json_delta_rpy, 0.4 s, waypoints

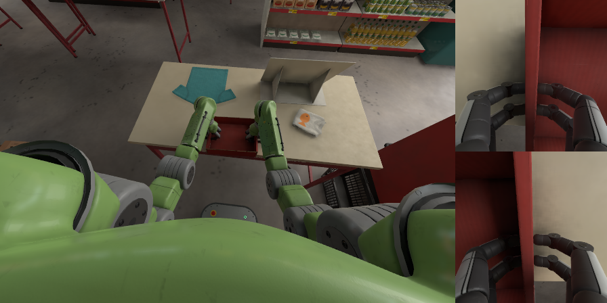R 532 -101 6, 0 0 -100, 3 -100 0, 7, tips 18 -13 129, 18 10 129, -18 10 128, -18 -13 130. L 523 157 7, 0 2 -100, 3 -100 -2, 7, tips 18 13 129, 18 -11 128, -18 -11 129, -18 12 129. Base. Camera 94 8 759, 42 5 -91, 11 -99 0

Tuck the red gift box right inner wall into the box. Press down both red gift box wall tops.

{"right": {"position": {"x": 22.8, "y": -36.2, "z": 0.1}, "rotation": {"roll": -0.2, "pitch": -0.1, "yaw": 0.1}, "grip": 0.05, "thumb": {"thumb_x": 0.0, "thumb_y": 0.8, "thumb_z": 0.0}, "index": {"index_x": 0.0, "index_y": -1.4, "index_z": -0.8}, "middle": {"middle_x": 0.0, "middle_y": -2.0, "middle_z": -0.6}, "ring": {"ring_x": 0.0, "ring_y": 2.3, "ring_z": -0.9}}, "left": {"position": {"x": 23.5, "y": -36.0, "z": 1.1}, "rotation": {"roll": 0.0, "pitch": -0.1, "yaw": 0.0}, "grip": 0.04, "thumb": {"thumb_x": -0.1, "thumb_y": -0.7, "thumb_z": -0.1}, "index": {"index_x": 0.0, "index_y": 1.8, "index_z": -0.1}, "middle": {"middle_x": 0.0, "middle_y": 2.2, "middle_z": -1.2}, "ring": {"ring_x": 0.0, "ring_y": -3.2, "ring_z": -1.5}}, "base": {"forward": 0.0, "left": 0.1, "turn_left": 0.1}}
